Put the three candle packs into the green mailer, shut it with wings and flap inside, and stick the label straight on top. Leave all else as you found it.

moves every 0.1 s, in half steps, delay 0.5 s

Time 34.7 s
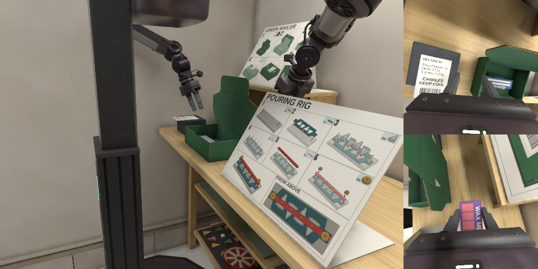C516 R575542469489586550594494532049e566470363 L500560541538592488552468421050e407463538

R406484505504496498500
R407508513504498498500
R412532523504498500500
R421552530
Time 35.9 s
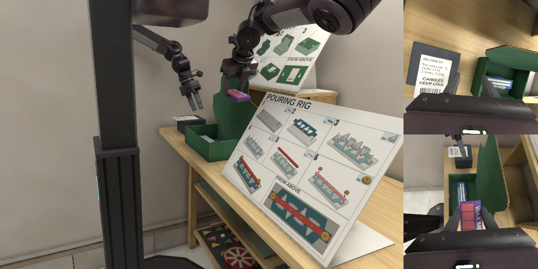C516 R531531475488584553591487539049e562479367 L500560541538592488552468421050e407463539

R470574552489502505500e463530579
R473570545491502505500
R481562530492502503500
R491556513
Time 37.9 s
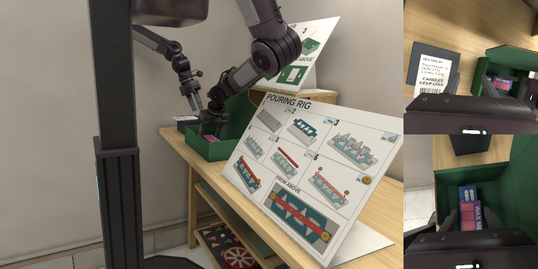C516 R512581502484590540593500538062e546497403 L500560541538592488552468421050e407463538

R535440421518524498500
R542442410520530500500
R543442404522532499500
R543444402524532497500
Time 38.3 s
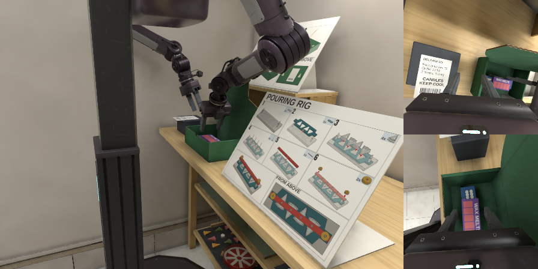C516 R514570499484590541593500537062e550495398 L500560542538592488552468421050e407463538

R543444406522532497500
R542448410520530498500
R532460432516524498500
R523474455512516497500
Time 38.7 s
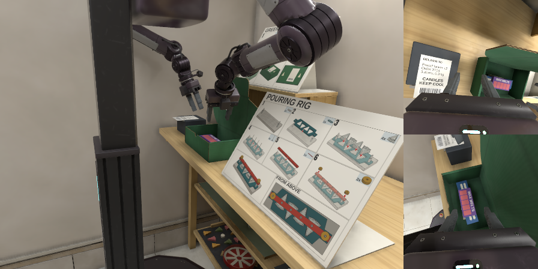C516 R521556483493585553598495520061e554490373 L500560541538592488552468421050e407463538

R511488477
R505496491
R502498498502502500500
R500500498
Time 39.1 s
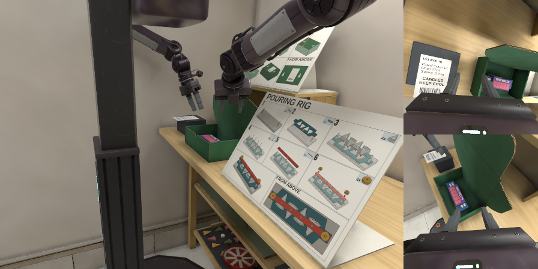C516 R531544463508575565600493496050e550474345 L500560541538592488552468421050e407463538

R498500498500500500500
hold
hold
B499500500
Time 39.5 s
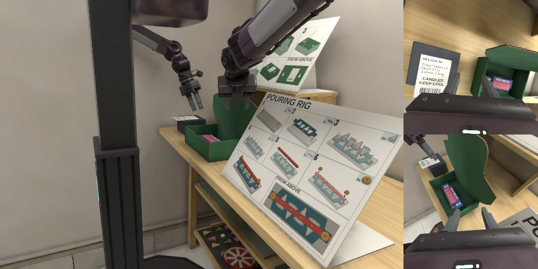C516 R534541457513572568599492489050e547468338 L500560541538592488552468421050e407463539

B492500503
B480500508
B466501513
B455501516
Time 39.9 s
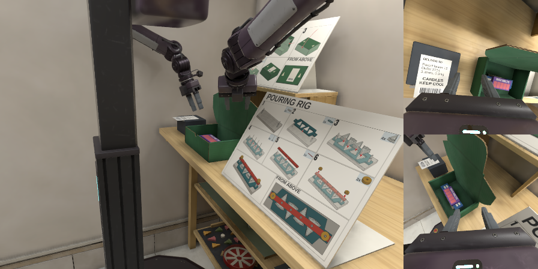C516 R534541457514572568599492488050e547469338 L500560541538592488552468421050e407463539

B446501519
L494498497 B442500521
B442500522
B446500520
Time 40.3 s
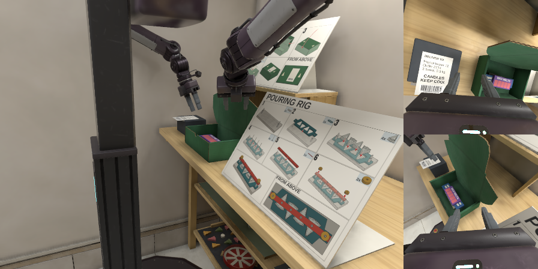C516 R532541457513572569599493489050e545469337 L497560541538592489553469421050e402463536

B454501517
B465501514
B477500509
hold
